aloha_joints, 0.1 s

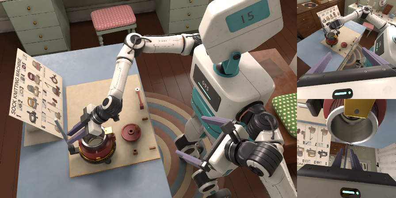R joints 104 11 -109 72 -122 66 -97, 722 -80 184, 75 -13 -64, 17 99 0, 27. L joints 91 71 -31 107 -46 97 4, 338 228 430, 22 -74 -64, -86 -45 22, 128. Torso joints 362. Base. Camera 612 559 1161, -22 -57 -79, -93 38 -2
[1.580, 1.240, -0.546, 1.865, -0.801, 1.695, 0.061, 1.00, 1.820, 0.199, -1.894, 1.262, -2.133, 1.151, -1.699, 0.21, 0.362, 0.000, 0.000, 0.000]

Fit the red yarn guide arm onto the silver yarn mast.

[1.580, 1.239, -0.546, 1.865, -0.802, 1.695, 0.062, 1.00, 1.873, 0.232, -1.835, 1.304, -2.033, 1.221, -1.701, 0.21, 0.362, 0.000, 0.000, 0.000]
